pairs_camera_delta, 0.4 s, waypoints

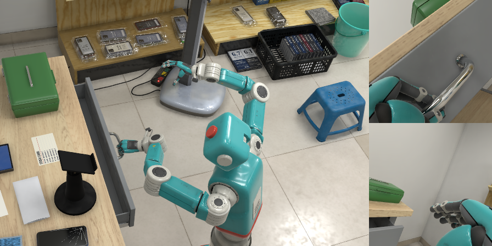R -59 -178 2036, -82 49 30, -54 -84 -8, 63, tips 10 -8 81, 14 70 82, 3 70 83, -8 70 80, -19 69 68. L -244 95 2081, -57 32 75, 82 23 53, 0, tips 11 -29 81, 14 -34 83, 4 -28 79, -8 -28 80, -17 -34 73. Camera 2433, 12 -64 -76

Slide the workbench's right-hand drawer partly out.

R: position x=+0 y=+0 z=+0 rotation rx=+0.1 ry=+0.0 rz=+0.0 thumb thumb_x=+0 thumb_y=+0 thumb_z=+0 index index_x=+1 index_y=+0 index_z=+0 | L: position x=+84 y=-18 z=+25 rotation rx=+2.9 ry=+7.9 rz=-7.3 thumb thumb_x=+6 thumb_y=-32 thumb_z=-27 index index_x=-3 index_y=+23 index_z=-15 middle middle_x=+0 middle_y=+3 middle_z=-2 ring ring_x=+0 ring_y=+0 ring_z=+0 little little_x=-1 little_y=+4 little_z=-1
